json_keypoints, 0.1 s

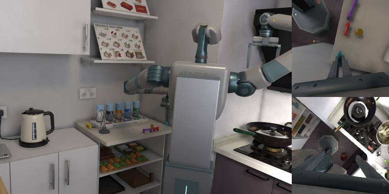R 176 -331 568, 0 0 -100, -13 -99 0, 128. L 614 219 58, 0 0 -100, 29 96 0, 11. Base. Camera -1409 -33 651, 96 21 -19, 23 -97 6
{"right": {"points": [176.4, -330.5, 688.3, 185.5, -257.3, 568.2, 166.2, -404.0, 568.4]}, "left": {"points": [614.1, 219.5, 177.7, 618.7, 234.2, 57.7, 609.6, 204.3, 57.7]}, "base": [0.0, 0.0, 0.000]}

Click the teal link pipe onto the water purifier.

{"right": {"points": [176.2, -330.0, 688.4, 185.4, -256.9, 568.2, 166.1, -403.6, 568.6]}, "left": {"points": [623.6, 256.4, 198.9, 621.8, 266.1, 78.9, 625.6, 246.4, 78.9]}, "base": [0.0, 0.1, 0.000]}
